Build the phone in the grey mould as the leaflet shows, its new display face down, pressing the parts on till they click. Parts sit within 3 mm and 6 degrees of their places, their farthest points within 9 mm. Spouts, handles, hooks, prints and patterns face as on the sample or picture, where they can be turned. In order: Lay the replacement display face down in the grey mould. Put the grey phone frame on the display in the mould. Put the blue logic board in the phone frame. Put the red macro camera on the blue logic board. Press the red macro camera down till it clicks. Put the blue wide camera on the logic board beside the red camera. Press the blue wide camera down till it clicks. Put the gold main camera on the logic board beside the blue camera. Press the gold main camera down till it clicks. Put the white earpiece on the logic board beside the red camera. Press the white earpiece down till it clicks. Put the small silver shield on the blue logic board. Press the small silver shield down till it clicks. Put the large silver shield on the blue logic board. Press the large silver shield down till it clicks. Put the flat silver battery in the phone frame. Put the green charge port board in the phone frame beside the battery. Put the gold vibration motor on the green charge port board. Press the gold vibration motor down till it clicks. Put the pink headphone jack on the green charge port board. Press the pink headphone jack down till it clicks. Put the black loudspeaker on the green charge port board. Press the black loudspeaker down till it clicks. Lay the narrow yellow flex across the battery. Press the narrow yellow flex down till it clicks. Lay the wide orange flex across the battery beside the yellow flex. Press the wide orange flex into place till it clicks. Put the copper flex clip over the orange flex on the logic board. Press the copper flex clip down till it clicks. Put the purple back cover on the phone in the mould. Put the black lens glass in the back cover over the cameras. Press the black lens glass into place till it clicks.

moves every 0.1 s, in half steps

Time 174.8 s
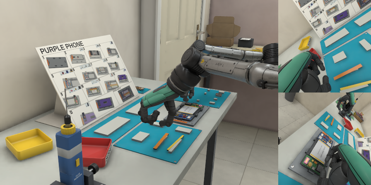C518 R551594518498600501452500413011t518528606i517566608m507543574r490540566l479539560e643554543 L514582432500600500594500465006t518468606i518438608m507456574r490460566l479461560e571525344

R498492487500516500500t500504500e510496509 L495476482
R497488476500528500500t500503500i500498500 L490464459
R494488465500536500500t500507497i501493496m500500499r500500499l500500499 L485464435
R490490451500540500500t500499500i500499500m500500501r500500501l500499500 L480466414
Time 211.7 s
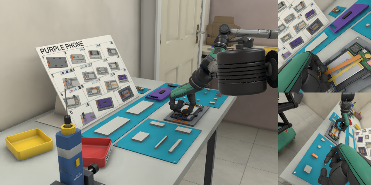C518 R592583565500600501452501412005t518532606i518562608m506543574r490540566l479539560e678533560 L540597492500600501587500450000t517464606i518443608m506456569r490459561l479460555e555533395

L511490493502486501500
L513496493503484499500e500496506
L508502494501486498500
hold
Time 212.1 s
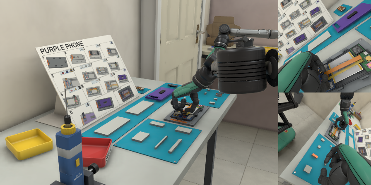C518 R592583565500600501452501412005t518532606i518562608m506543574r490540566l479539560e678533560 L542596491500600502591500458000t517464606i518443608m506456569r490459561l479460555e555532395

L502502501500498500500
L500500500
hold
hold
L500502500503498499500t501499500i501503499
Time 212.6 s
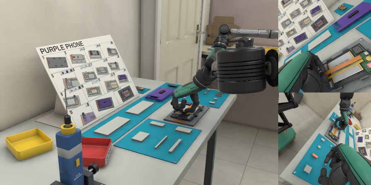C518 R592583565500600501452501412005t518532606i518562608m506543574r490540566l479539560e678533560 L542596491500600502591500459000t517464606i518443608m506456569r490459561l479460555e555533395

L500504500505496497500
L501504498505494497500
L501504498
L501504498503498499500
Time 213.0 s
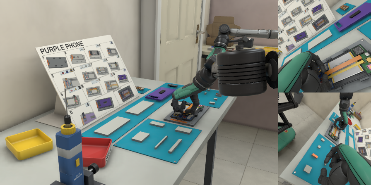C518 R592583565500600501452501412005t518532606i518562608m506543574r490540566l479539560e678533560 L542597491502600505593500462000t518465606i519444608m506456569r490459561l479460555e555534395

L500504500
hold
hold
hold
L498500499497502501500
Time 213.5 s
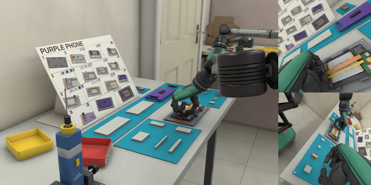C518 R592583565500600501452501412005t518532606i518561608m506543574r490540566l479539560e678533560 L542598491502600506593500462000t518465606i519444608m506456569r490459561l479460555e555534394

hold
L498500499497502501500
hold
L500500500500502500500
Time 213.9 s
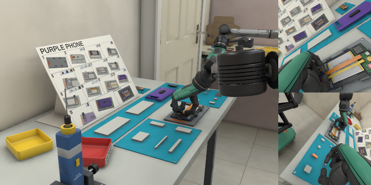C518 R592583565500600501452501412005t518532606i518562608m506543574r490540566l479539560e678533560 L542598491502600504592500461000t518465606i519444608m506456569r490459561l479460555e555534395

L500500500500502500500
Lt500499500i500501500
Lt500501500i500499500
Lt500502500i500498500
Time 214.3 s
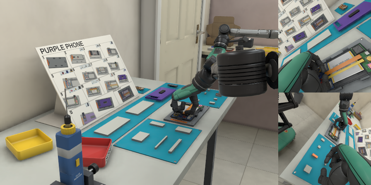C518 R592583565500600501452501412005t518532606i518561608m506543574r490540566l479539560e678533560 L542598491502600504592500460000t518465607i519444608m506456569r490459561l479460555e555534395

Lt500503500i500497500
Lt500503500i500497500
L501500498
hold
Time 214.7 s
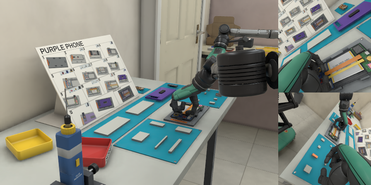C518 R592583565500600501452501412005t518532606i518562608m506543574r490540566l479539560e678533560 L542598491502600504592500460004t518468606i519441608m506456569r490459561l479460555e555534395

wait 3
L500496500
L500494500
L501492503i499498500m500500501r500500501l500500501
L504490508t499497500i499503500m500500506r500501505l500501504
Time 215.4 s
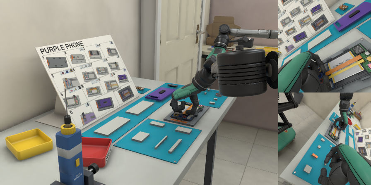C518 R592583565500600501452501412005t518532606i518562608m506543574r490540566l479539560e678533560 L542597491502600504592500460005t518468606i519440608m506456569r490459561l479460555e555534394

L509490518497500501500t500495500i500505500
L514492528
L522496536497500503500t500496500i501505500
L523498541497500503500i500505500e506496548
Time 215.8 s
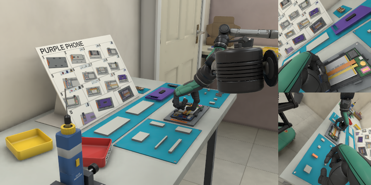C518 R592583565500600501452501412005t518532606i518562608m506543574r490540566l479539560e678533560 L545596496501600502592500460000t518463606i519445608m506456574r490460566l479461559e556533400

L520502536497502503500
L514504528497502501500t500498500
L510504516t500496500
L506502508
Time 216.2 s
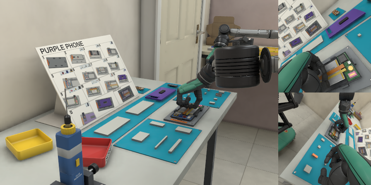C518 R592583566500600501452501412005t518532606i518562608m506543574r490540566l479539560e678533560 L548596502500600501591501460000t518461607i519448608m506456574r490460566l479461559e557533407

Lt500500499i500501499
Lt500498498i501503498m500500498r500500499l500500499
Lm500500497r500500497l500500498
Lm500500497l501500497
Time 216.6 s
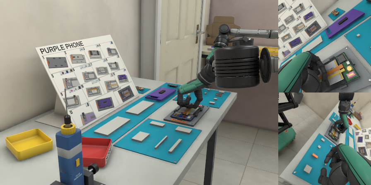C518 R592583566500600501452501412005t518532606i518562608m506543574r490540566l479539560e678533560 L548597502500600501591501460000t517460606i520449608m506456572r490460564l478461558e557534408

Lm500500497r500500497
L500500500m500500497r500499498l500499498
L500504500
L500506500r500499499
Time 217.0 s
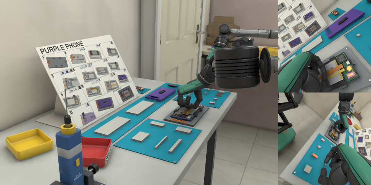C518 R592583565500600501452501412005t518532606i518561608m506543574r490540566l479539560e678533560 L548597502500600501591501460000t517460606i520449608m506456569r490459562l479460556e557534408

L500506500m500500499
L500508500
L500514500r499500499
L500518500
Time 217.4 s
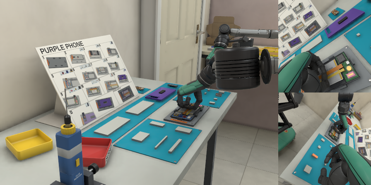C518 R592582565500600501452501412005t518532606i518561608m506543574r490540566l479539560e678533560 L548598502499600501591501460000t517461605i520450607m506456568r490459561l478460555e557534408

L500524500498500499500t501494497i501505497
L502524501t501490495i501509495m500500499r500499499l501500499
L502524501t502488495i502510495m500500497r500499498l501499498
L502516501i501510496r500499497
